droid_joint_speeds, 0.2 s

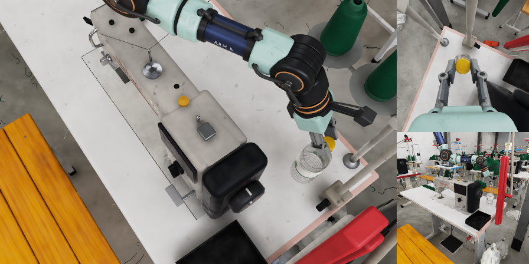R joints -26 12 78 0 -60 0, 476 232 978, 44 22 -87, 44 -90 0, 30. Torso joints 513. Base. Camera 552 -144 1705, -31 22 -92, 59 81 0

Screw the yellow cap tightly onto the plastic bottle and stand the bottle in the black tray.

[0.05, -0.08, 0.50, 0.01, -0.37, -0.06, 1.00, 0.000, 0.000, 0.000, 0.00]
